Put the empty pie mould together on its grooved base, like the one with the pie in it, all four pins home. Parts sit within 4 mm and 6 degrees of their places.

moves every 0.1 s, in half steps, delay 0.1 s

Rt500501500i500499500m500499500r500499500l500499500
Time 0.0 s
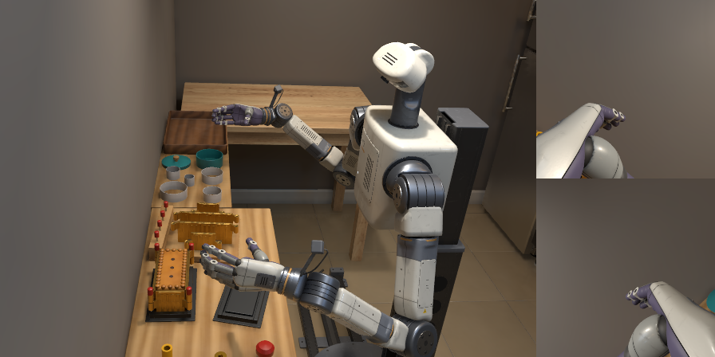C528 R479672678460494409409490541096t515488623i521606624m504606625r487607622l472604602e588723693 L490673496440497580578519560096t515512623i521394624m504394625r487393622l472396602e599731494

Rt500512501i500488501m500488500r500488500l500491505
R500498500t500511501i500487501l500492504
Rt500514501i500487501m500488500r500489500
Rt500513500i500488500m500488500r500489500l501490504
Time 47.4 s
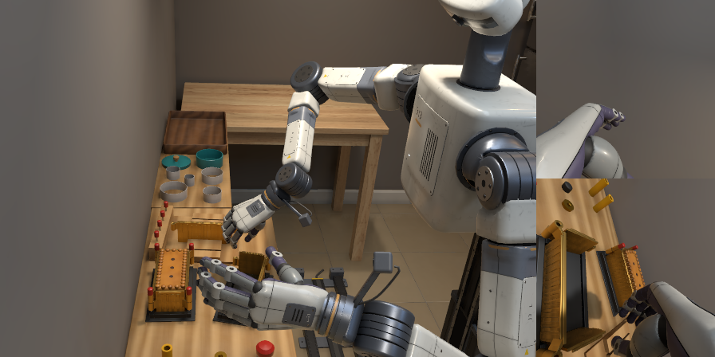C528 R494705550474591533420500440027t516526624i522568625m504568625r488568621l473571609e539618619 L498618410439497579577519560096t515512623i521394624m504394625r487393622l472396602e608676409

R468500552506458501500
R468500550503458503500
R466500552503458503500
R468502552505458503500
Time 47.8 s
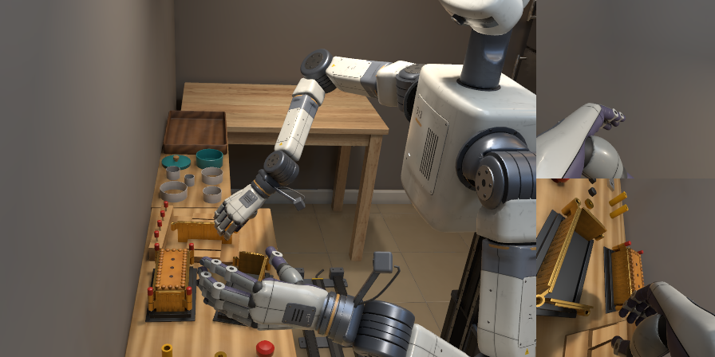C528 R488705560464589529440502420027t516526624i522568625m504568625r488568621l473571609e546611626 L498618410439497579577519561096t515512623i521394624m504394625r487393622l472396602e608675409

R466500552505460503500
R468502550503460503500
R466502552503460503500
R468504552503458505500
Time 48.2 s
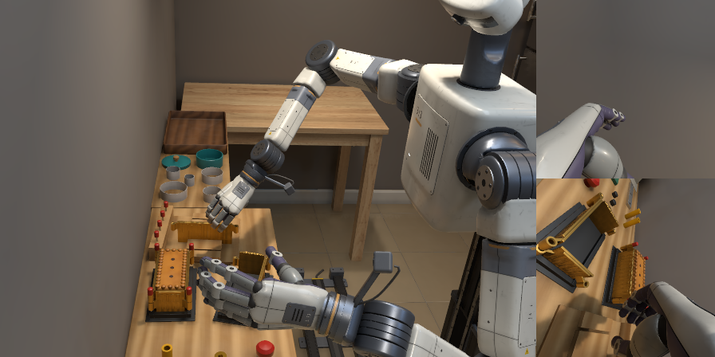C528 R481705570455587520465504406027t516526624i522568625m504568625r488568621l473571609e548605628 L498618410439497579577519561096t515512623i521394624m504394625r487393622l472396602e608675409

R468506550505460505500
R471508547503464503500
R475510540503470503500e493512494
R481516531502476502500
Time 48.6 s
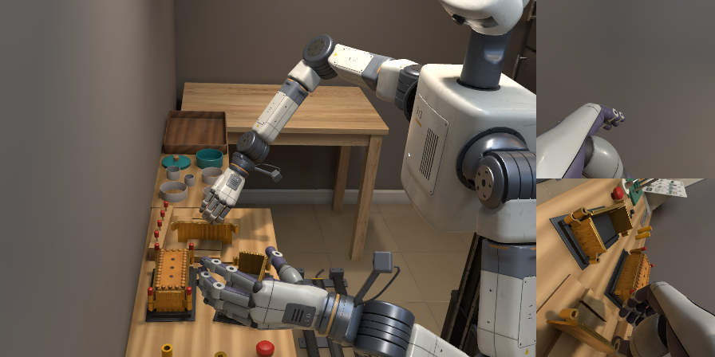C528 R474706579449585510491506401027t516526624i522568625m504568625r488568621l473571609e546602627 L498618410439497579577519561096t515512623i521394624m504394625r487393622l472396602e608675409

R487524520502484502500
R492516510500492502500
hold
hold
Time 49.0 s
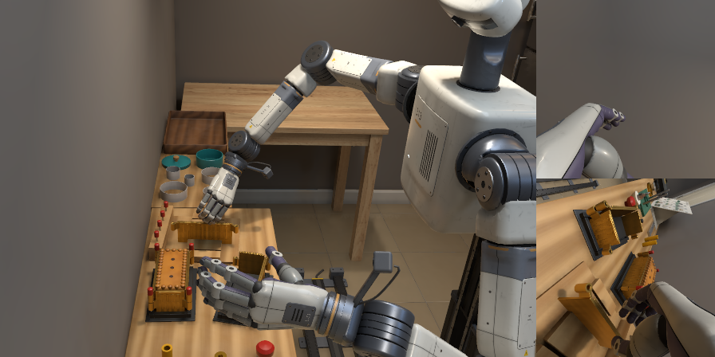C528 R471710584447585504503506400027t516526624i522568625m504568625r488568621l473571609e545606626 L498618410439497579577519561096t515512623i521394624m504394625r487393622l472396602e608676408

hold
R494524499t499504500i499497500m500496500r500496500l500495500
R488546499
R487554501i500497500m500496500r500496500l500495500
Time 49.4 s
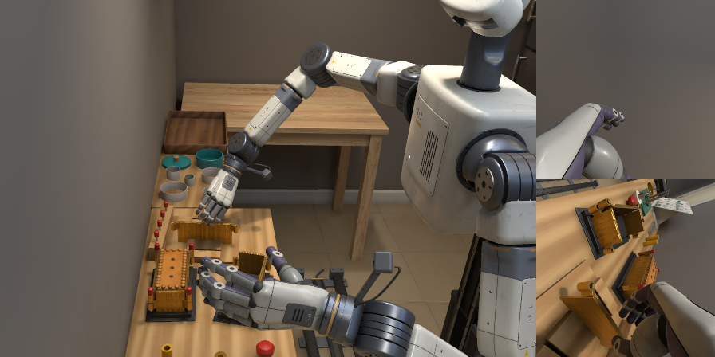C528 R471712584447584504503506400024t515527624i521567625m504566625r488567621l473568609e545608626 L499618410439496579577519561096t515512623i521394624m504394625r487393622l472396602e608676408

R489538502t500503500i500497500m500496500r500496500l500496500
R493522503t500503500i500497500
R498508500i500497500
R500502500t500499500i500501500m501500500
